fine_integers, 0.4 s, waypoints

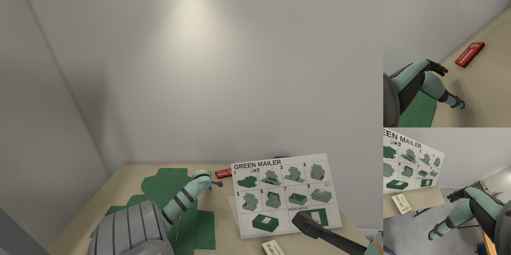R 340 45 341, 0 0 -100, 100 0 0, 81, tips 13 -10 103, 18 89 104, 3 90 105. L 400 543 50, 23 8 -97, -52 -83 -19, 77, tips 13 5 104, 18 -84 105, 3 -84 105. Base. Head 62 21. Camera 93 84 644, 40 82 -40, 88 -47 -9
33978,4485,34140,-22202,-22224,15,8060,1259,-1034,10330,1784,8897,10428,338,8962,10529,40007,54327,4978,-28666,8411,-2993,7657,1295,528,10443,1768,-8390,10546,321,-8388,10534,0,0,0,10772,3648

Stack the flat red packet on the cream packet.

33992,4469,34154,-22203,-22220,26,8060,1258,-1031,10331,1785,8896,10429,337,8960,10529,53566,57433,6122,-31160,4869,-2707,7656,1301,498,10436,1763,-8388,10547,325,-8399,10534,-15,-4,1,10772,3648
